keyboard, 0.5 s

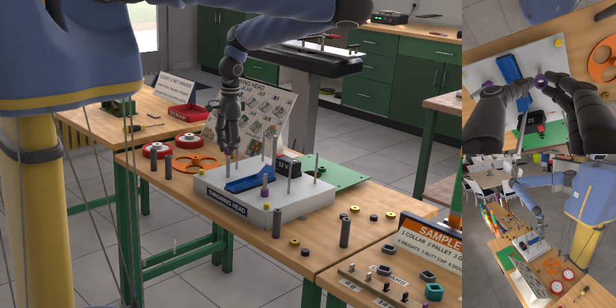R 11 618 1649, 0 100 0, -34 0 94, 13, tips 0 -18 175, 15 18 177, -15 16 177. Base. Camera 1548, 1 36 93, 100 -3 0

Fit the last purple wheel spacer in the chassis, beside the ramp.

> d1 f9 x13
